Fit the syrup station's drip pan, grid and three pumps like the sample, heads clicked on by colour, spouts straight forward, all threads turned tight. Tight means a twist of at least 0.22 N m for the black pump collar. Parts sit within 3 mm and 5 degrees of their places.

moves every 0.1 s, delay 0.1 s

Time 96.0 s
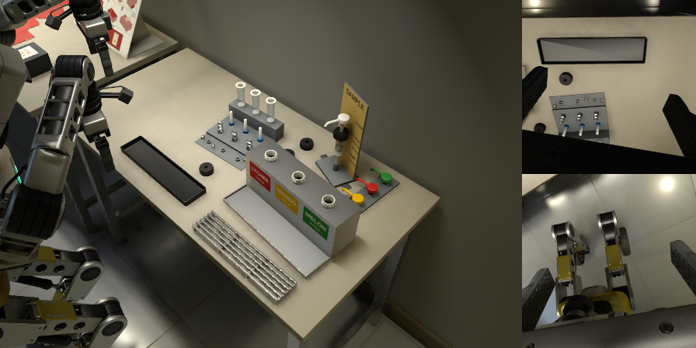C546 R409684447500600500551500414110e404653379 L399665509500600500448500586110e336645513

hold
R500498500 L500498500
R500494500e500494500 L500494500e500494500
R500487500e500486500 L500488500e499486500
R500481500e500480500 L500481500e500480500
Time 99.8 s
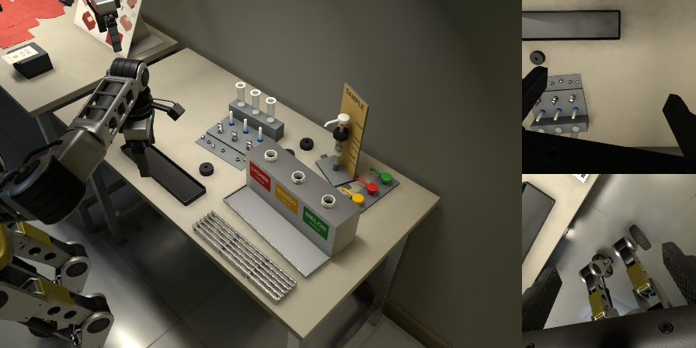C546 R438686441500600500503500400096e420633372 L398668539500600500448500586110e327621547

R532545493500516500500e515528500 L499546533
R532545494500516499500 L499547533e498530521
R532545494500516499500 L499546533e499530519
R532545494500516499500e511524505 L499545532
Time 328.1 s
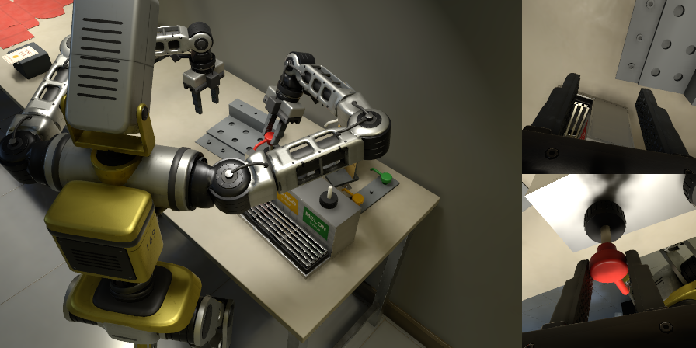C546 R505711489467592481551500414032e555659435 L461708520500600500566500575054e392654502

R501520499
R501515499
R501508499
R501500499
R501499499
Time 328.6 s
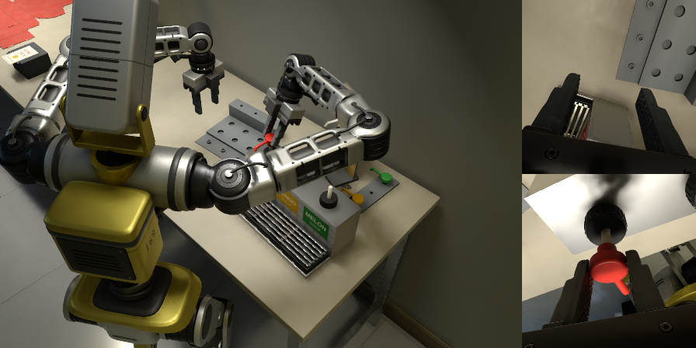C546 R505712489467592481551500414032e555660435 L461708520500600500566500575054e392654502

hold
hold
R500499500
hold
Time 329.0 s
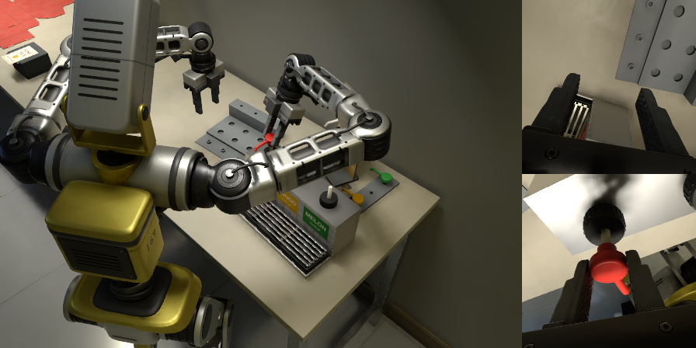C546 R505712489468593481551500414032e555660434 L461708521500600499566500575054e392654502

hold
hold
R500500500500500500518
hold
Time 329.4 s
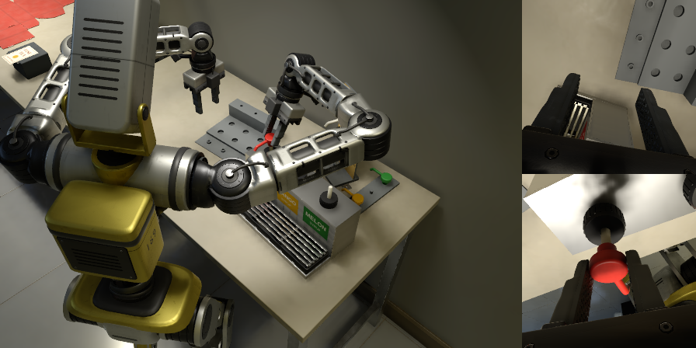C546 R505712489468593480551500414032e555660435 L462708521500600499566500575054e392654502

hold
hold
R501494500
R502484500
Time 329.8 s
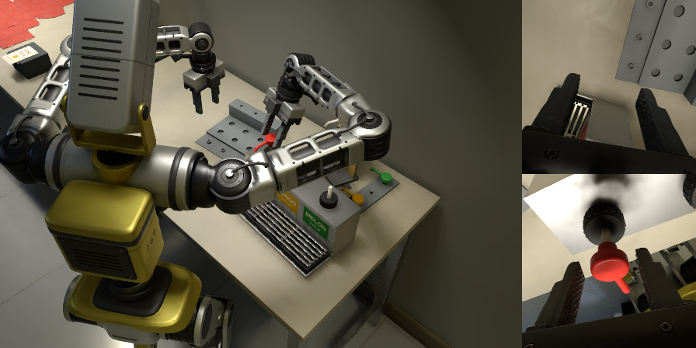C546 R506712489468593480551500414050e555660435 L462708521500600499566500575054e392654502

R505478499499503499504
R511479498498507497500
R518488496498511495500
R525502495498515493500
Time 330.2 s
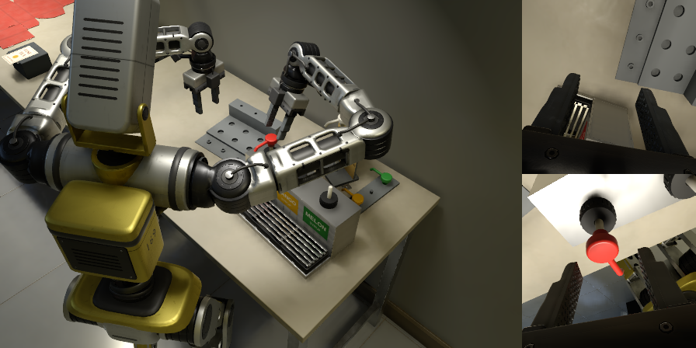C546 R509703488469593481545497411054e555658433 L462708521500600499566500575054e392654502

R529513494497517492500
R531517494497518492500e505504483
R530518494498518493500
R530517495499518493500
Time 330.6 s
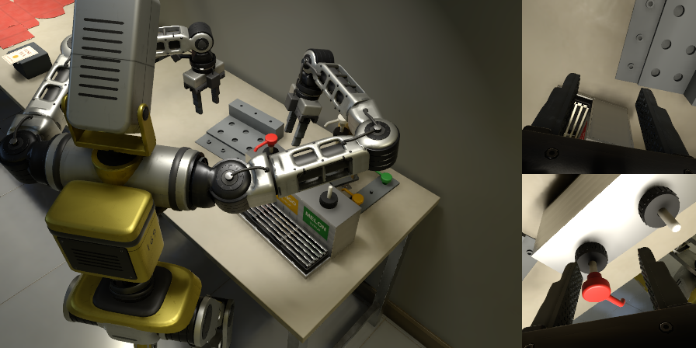C546 R521709486475596485521490403054e557659427 L462708521500600499566500575054e392654502

R530518494498518493500
R530518494498518493500
R530518494499518493500
R530517495500519493500
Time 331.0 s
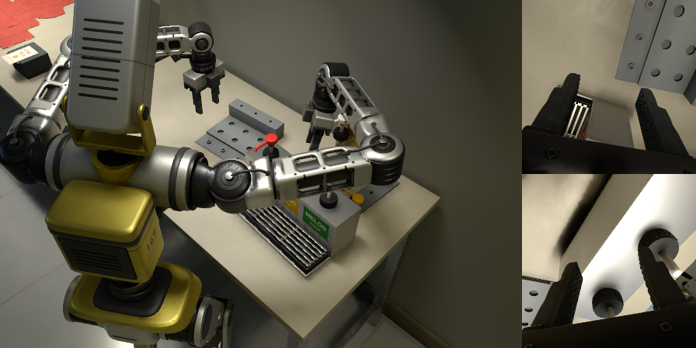C546 R534716483481597488493487401054e559663420 L462708521500600499566500575054e392654502

R530517495500519493500
R530517494500518493500
R530518494500518494500
R530517494501519494500
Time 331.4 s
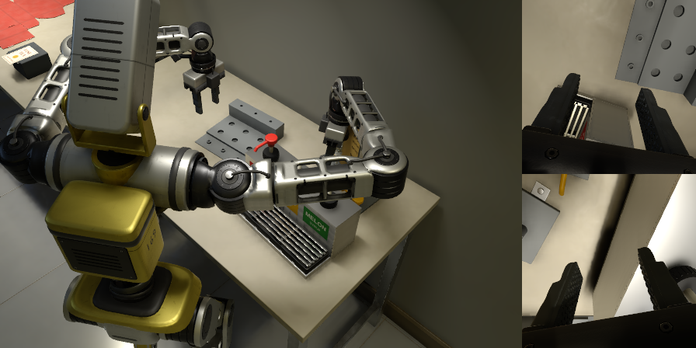C546 R547723481488599492465489407054e560666414 L462708521500600499566500575054e392654502

R530517495501519494500
R530518494501518495500
R530523495502518495500
R529532495502518495500
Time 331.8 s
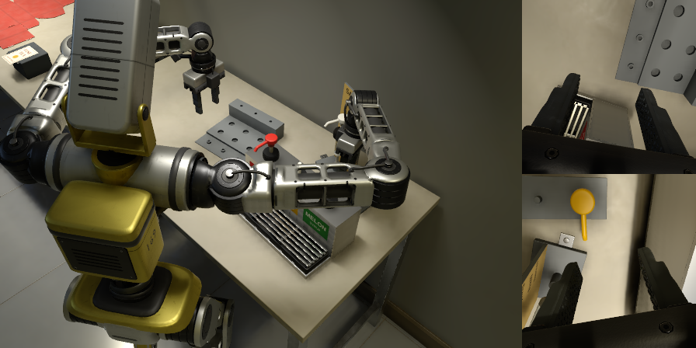C546 R560731478494600496440493420054e560669409 L462708521500600499566500575054e392654502

R524538496502515496500
R516539496501510497500
R510532498501506498500e500501504
R505521499501504499500e500499504
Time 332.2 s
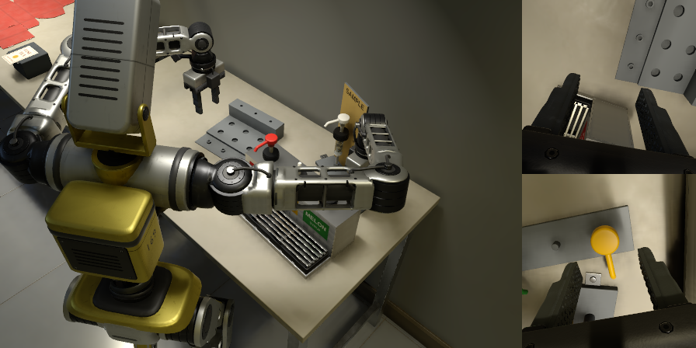C546 R569747476499600499426498433054e560671408 L462708521500600499566500575054e392654502

R502511500
hold
R500501500
hold
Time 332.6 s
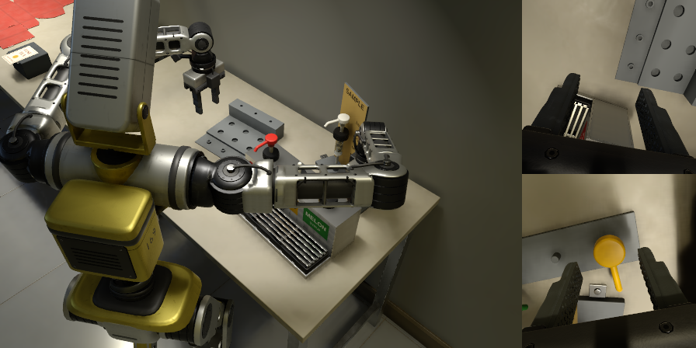C546 R570751476499600500424499435054e560671410 L462708521500600499566500575054e392654502

hold
R499506500500500499500
R498512500500501499500
R498516501
R500517501
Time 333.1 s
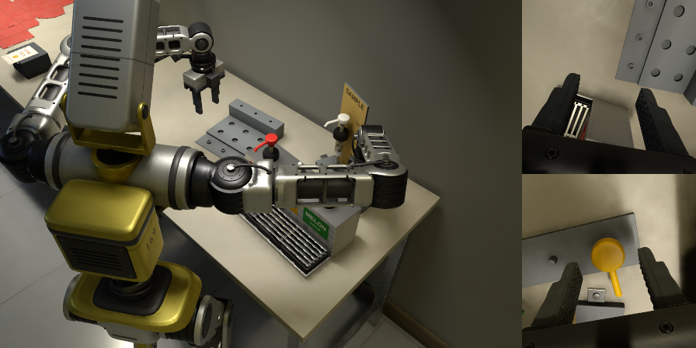C546 R569754476500600500424500436054e560671411 L462708521500600499566500575054e392654502

R500514500
R500508500
R500504500
hold
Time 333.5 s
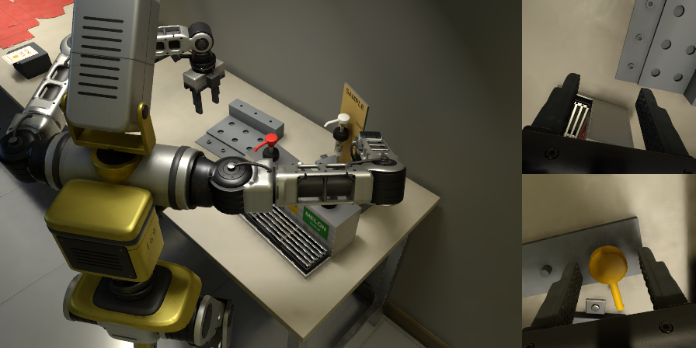C546 R569759477500600500423500436054e560672413 L462708521500600499566500575054e392654502

hold
R500500500500500500472
hold
hold
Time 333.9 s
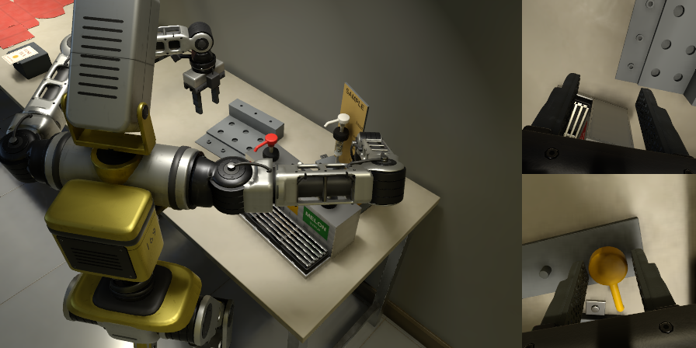C546 R569760477500600500423500436032e560672413 L462708521500600499566500575054e392654502

hold
R500498500
R499490500
R498479500500498500490
R494466499500493500500
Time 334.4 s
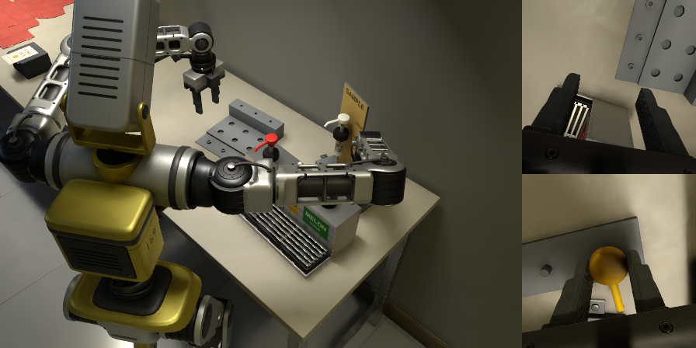C546 R569758477500600500423500436032e560672412 L462708521500600499566500575054e392654502

R489459498500489500500
R485461497500485500500
R483468496500483500500
R482472496500482500500
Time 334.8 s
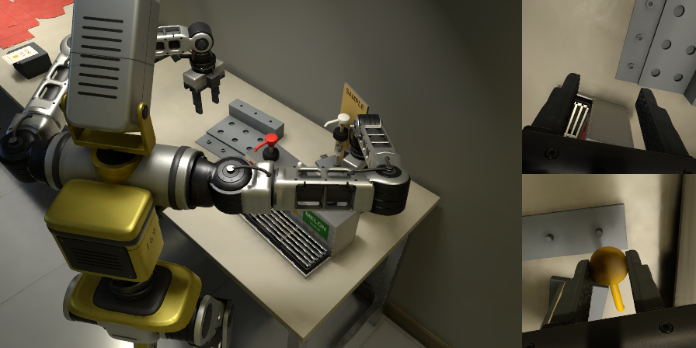C546 R565743476500600500434501425032e560671406 L462708521500600499566500575054e392654502

R482473497500482500500
R482473497499481500500
R482473497499482500500
R482473496500482501500
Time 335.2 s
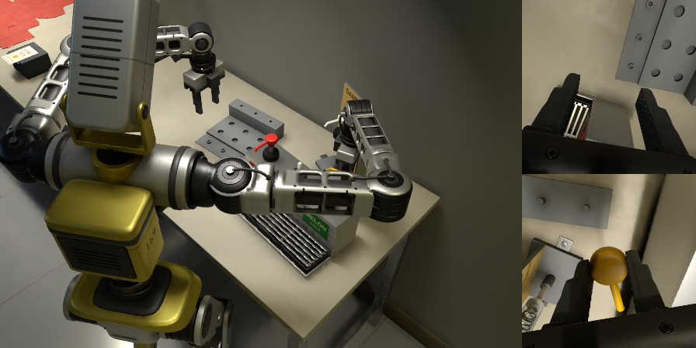C546 R557731474501600500457501410032e560670402 L462708521500600499566500575054e392654502

R482472496500482501500
R481472497500482500500
R481473497499482500500
R482475497499481500500
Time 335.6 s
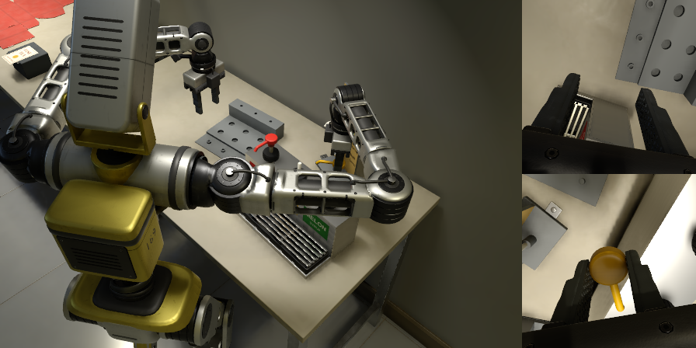C546 R549719473500600501482501402032e560669401 L462708521500600499566500575054e392654502

R482476497500481500500
R482480497500482500500
R482484497500482500500
R482488497500482500500
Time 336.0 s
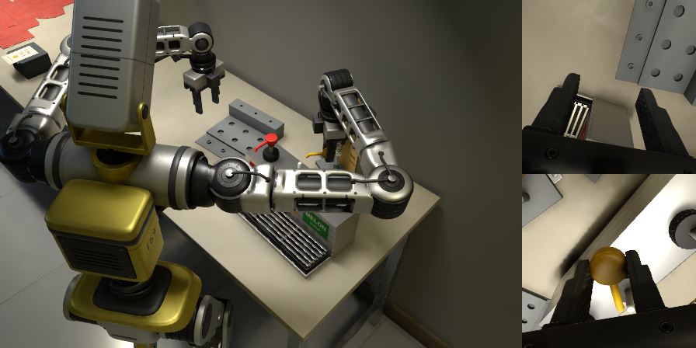C546 R542709471501600501510501400032e560668403 L462708521500600499566500575054e392654502

R482490497500482501500
R482491496499482501500
R482491496499482500500
R482492497500482500500
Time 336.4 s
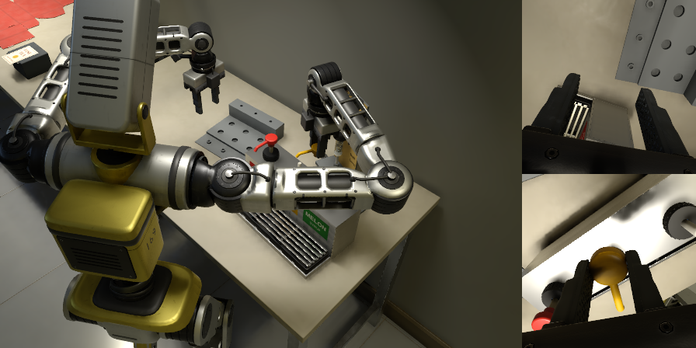C546 R534704470500600500536500407032e560667405 L462708521500600499566500575054e392654502

R482492497500483500500
R485493498500485500500
R488494498500488500500
R492496499500492501500
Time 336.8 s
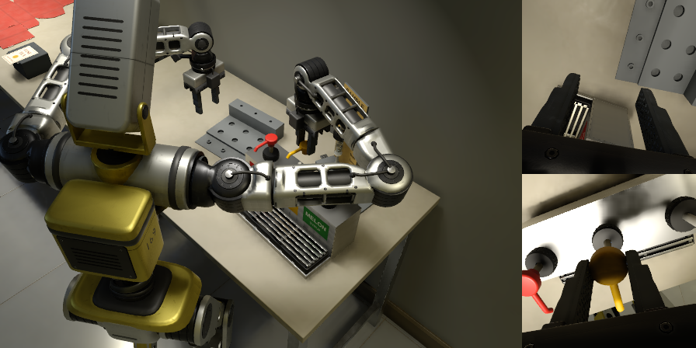C546 R527701469501600500558500418032e560665408 L462708521500600499566500575054e392654502

R495497499500495501500
hold
hold
hold
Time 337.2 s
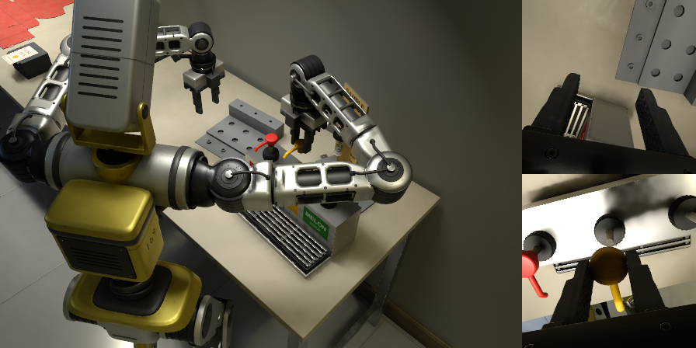C546 R524699468500600501565501424032e560665409 L462708521500600499566500575054e392654502

R500509499
R499518499499500499500
R499523499
R499523499
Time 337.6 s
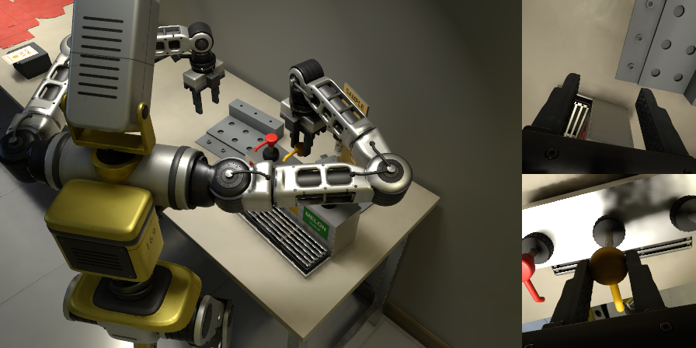C546 R524703468500600500565500424032e560666408 L462708521500600499566500575054e392654502

R500519499
R500512500
R500505500
R500504500500501500500
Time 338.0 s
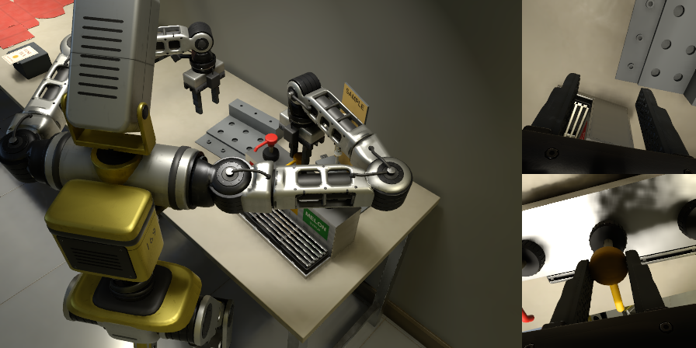C546 R524710468501600500565500424032e560667407 L462708521500600500566500575054e392654502

hold
hold
R500509500
R500516500
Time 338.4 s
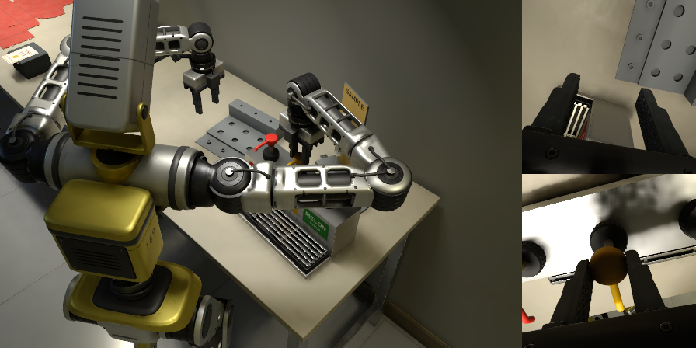C546 R524710468501600500564500423032e560667407 L461708521500600500566500575054e392654502

R500518499
R501520499
R501517499
R501515499
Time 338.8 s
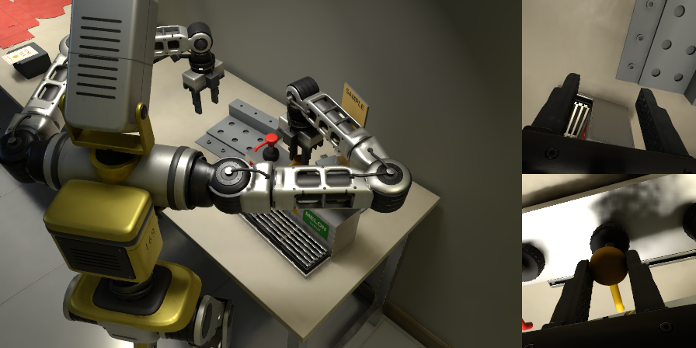C546 R524713468501600501564500423032e560668406 L461708520500600500566500575054e392654502

R501508498
R501501498
R500499499
R500499499
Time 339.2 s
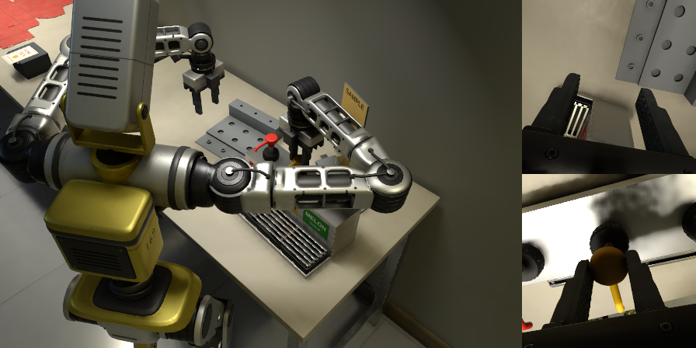C546 R524713468501600501564500423032e560668406 L461709521500600499566500575054e392654502

hold
hold
R500499500499500500518
hold
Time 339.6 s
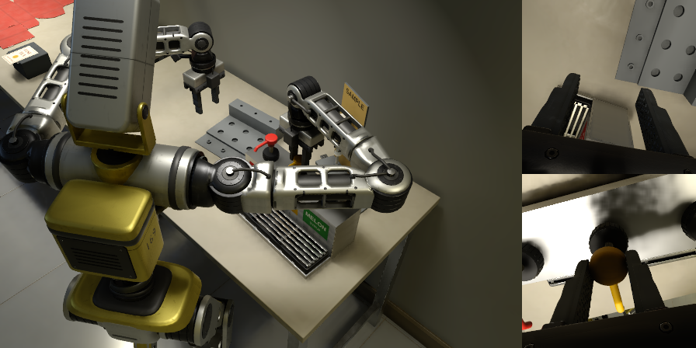C546 R524712468500600500564500423032e560668406 L462708521500600499566500575054e392654502

hold
R500500500
R500499500
R501489500
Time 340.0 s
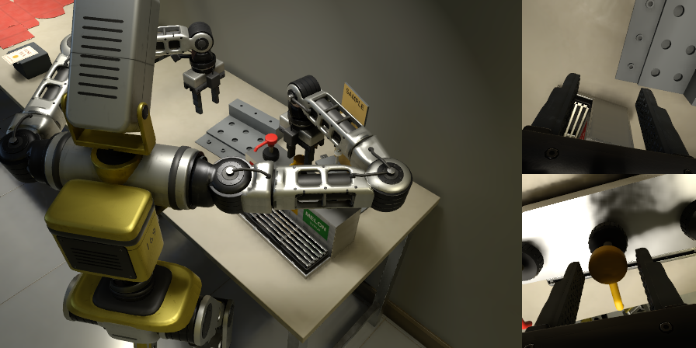C546 R524712468500600499564499423050e560668407 L462708521500600500566500575054e392654502

R503479501500502500504
R510474504500506500500
R518475508500511500500
R524483510500516500500
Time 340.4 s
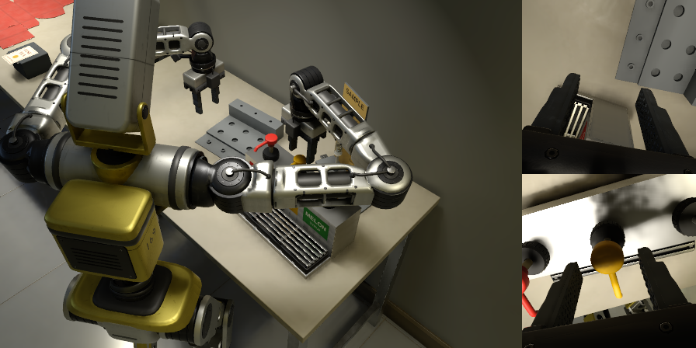C546 R526705468501600500561499421054e560666408 L461708521500600499566500575054e392654502

R528492512500518500500
R530497512500519500500
R530498513500519500500
R530497513500519500500
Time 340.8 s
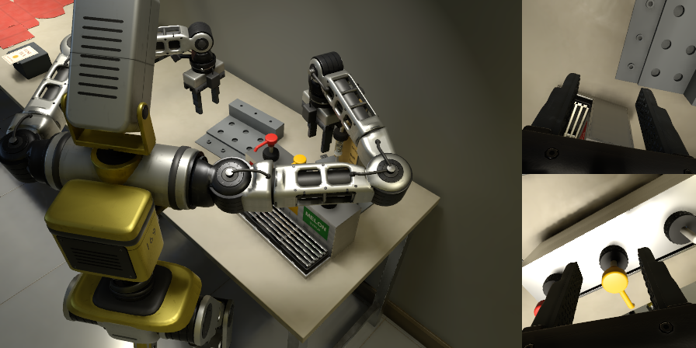C546 R537700473500600499539499408054e560666409 L462708521500600499566500575054e392654502

R530497513500519499500
R530498512500520499500
R530498512501519499500
R530497513501519500500e499494508
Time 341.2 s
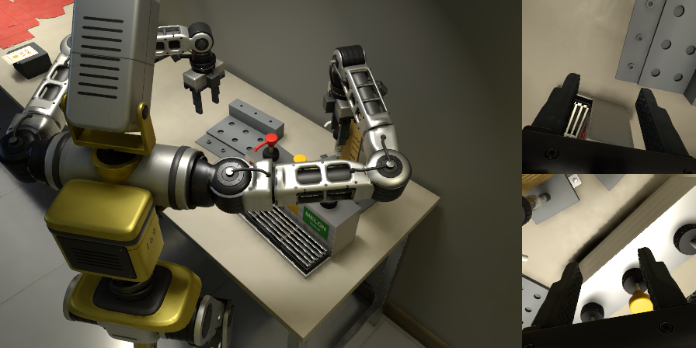C546 R550699479500600499511499401054e560665411 L462708521500600500566500575054e392654502

R530497513500519500500
R530497513500519499500
R530499513500519499500
R530501513500519500500
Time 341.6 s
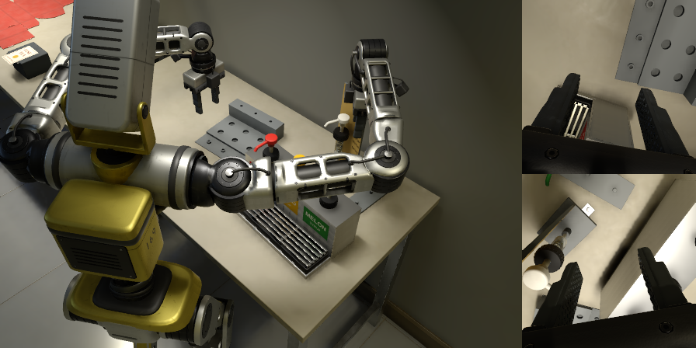C546 R563698484500600499483499401054e560663416 L462708521500600500566500575054e392654502

R530505512500519500500
R530513512500519499500
R530520513500519499500
R530525513501519499500
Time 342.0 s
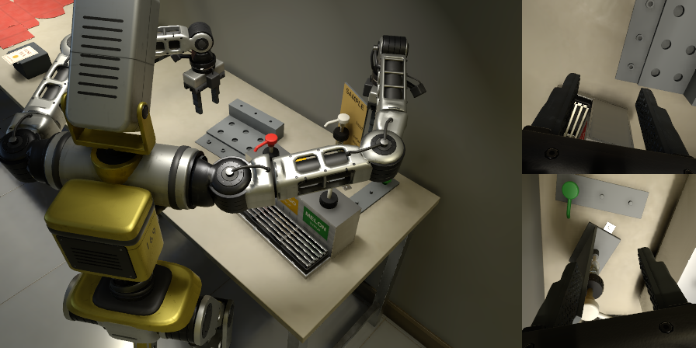C546 R576700489499600499456499410054e559662422 L462708521500600500566500575054e392654502

R530527513501519499500
R529532513500519500500
R526537512500517500500
R519546508500512499500
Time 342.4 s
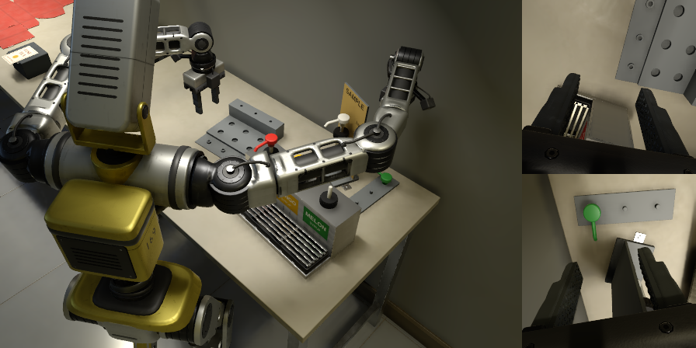C546 R588711495499600499433499426054e557664432 L462708521500600500566500575054e392654502

R511552505501507499500
R504555502
R501554501
R500548500
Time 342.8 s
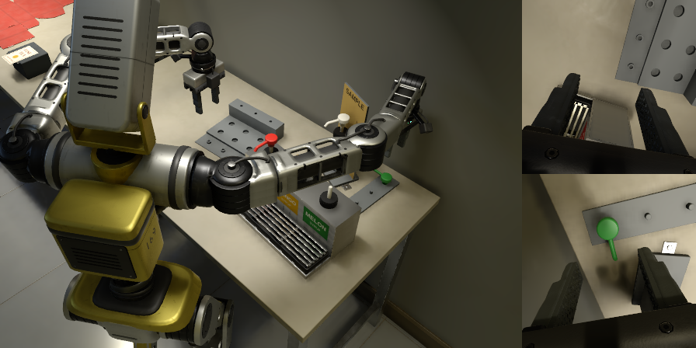C546 R594733497500600499424499435054e555672437 L462708521500600500566500575054e392654502

R500539500
R500526500
R500515500
R499507501
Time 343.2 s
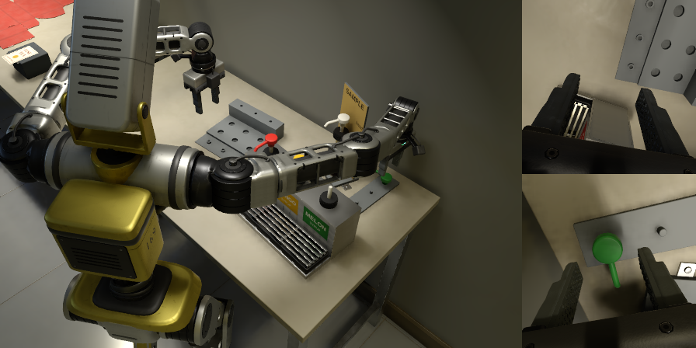C546 R594750497500600500424500435054e553679440 L462708521500600499566500575054e392654502

hold
R500500500
hold
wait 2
R500506501
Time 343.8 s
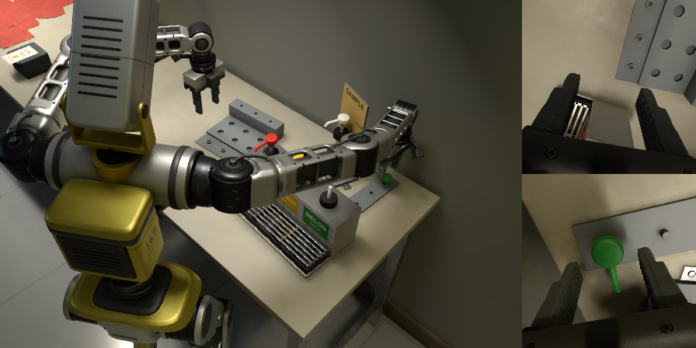C546 R594751497500600500424500435054e553680441 L462708521500600499566500575054e392654502

R500512501500501500500
R500516501
R500516501
R500513500
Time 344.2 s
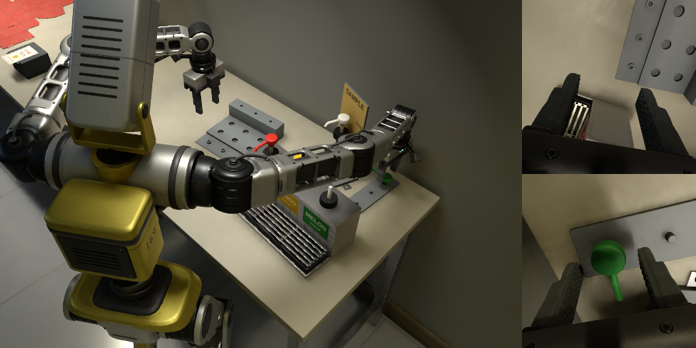C546 R594756498500600500424500435054e551682442 L462708521500600499566500575054e392654502

R500508500
R500504500
R500502500
hold
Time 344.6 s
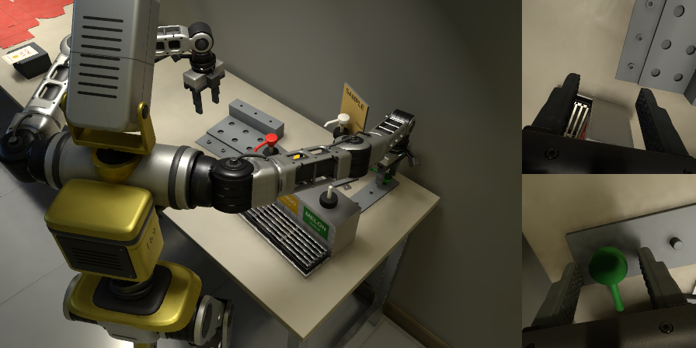C546 R594760498500600500424500435054e550684444 L462708521500600499566500575054e392654502

hold
R500500500500500500472
hold
hold
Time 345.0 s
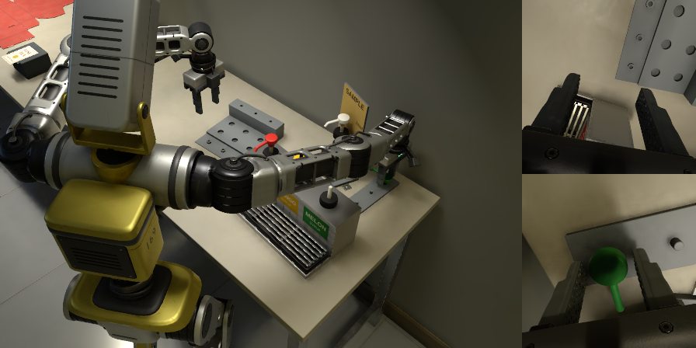C546 R594760498500600500424500435033e550685444 L462708521500600499566500575054e392654502

hold
R500498500
R500489500
R500476500500500500490
R500461500e509476487
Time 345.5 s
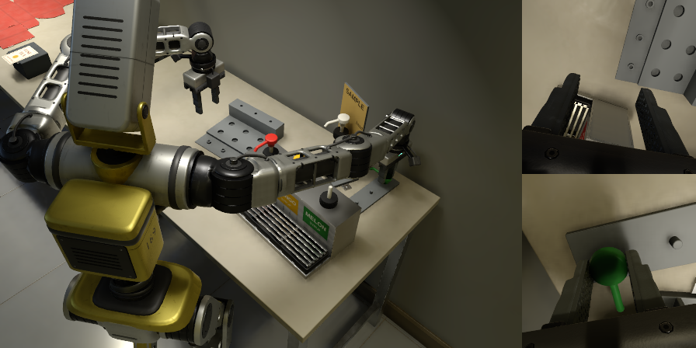C546 R594758498500600500424500435032e551684443 L462708521500600499566500575054e392654502

R500449500
R500444499
R500443499
R499445497500498500500
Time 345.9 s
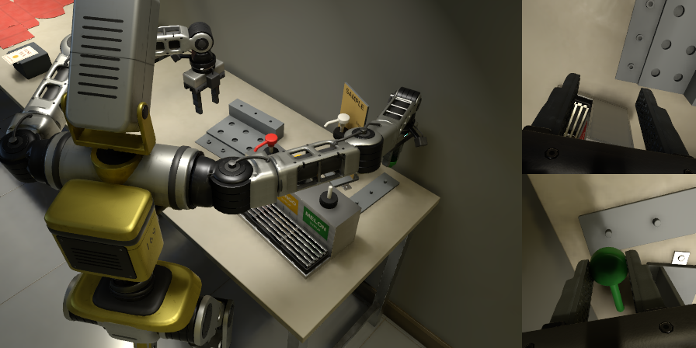C546 R594738498500600500424500435032e554673438 L461708521500600499566500575054e392654502

R497448493499496500500
R494460484499491500500
R492473476500486501500
R491485470500482501500
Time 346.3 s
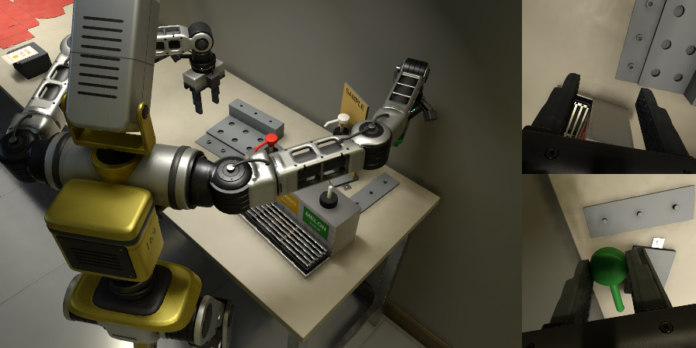C546 R593717494500600500428500430032e556666432 L461708521500600499566500575054e392654502

R489491468500481500500
R487494468500481500500
R486494469500481501500
R484493472499481501500
